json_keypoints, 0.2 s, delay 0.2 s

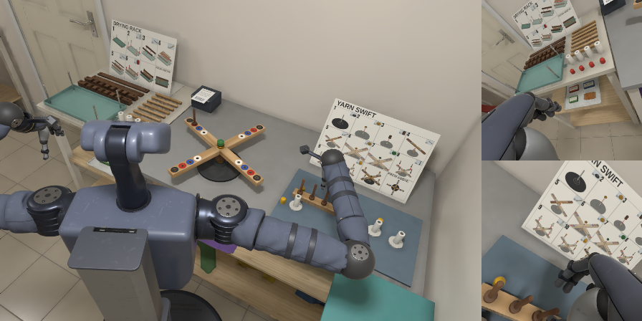R 369 -582 141, 0 0 -100, 82 -57 0, 38, tips 15 20 124, 24 73 125, 6 74 125, -10 40 66, -22 39 60. L 379 372 242, 0 0 -100, -100 0 0, 96, tips 15 12 123, 21 -106 124, 4 -106 125, -13 -107 122, -28 -104 102. Base. Camera -444 -218 1009, 72 -4 -69, 1 -100 7
{"right": {"points": [369.1, -582.2, 261.5, 344.9, -565.3, 141.6, 392.7, -598.8, 141.4], "thumb": [14.7, 20.1, 124.4], "index": [23.9, 73.2, 125.5], "middle": [6.3, 73.6, 125.0], "ring": [-10.0, 40.2, 66.1], "little": [-21.6, 39.3, 59.9]}, "left": {"points": [379.4, 371.9, 362.5, 321.4, 371.9, 242.5, 437.4, 371.9, 242.4], "thumb": [15.1, 12.0, 123.1], "index": [21.1, -105.7, 124.2], "middle": [4.0, -106.2, 125.3], "ring": [-12.5, -106.9, 121.5], "little": [-28.1, -104.4, 102.2]}, "base": [0.0, 0.0, 0.000]}

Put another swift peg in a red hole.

{"right": {"points": [359.0, -597.9, 251.6, 334.8, -580.9, 131.7, 382.7, -614.8, 131.6], "thumb": [14.5, 20.0, 124.4], "index": [23.9, 73.7, 125.5], "middle": [6.3, 73.7, 125.0], "ring": [-10.0, 40.3, 65.7], "little": [-21.4, 39.3, 59.9]}, "left": {"points": [379.7, 371.9, 362.3, 321.7, 371.9, 242.3, 437.7, 371.9, 242.3]}, "base": [0.0, 0.1, 0.000]}
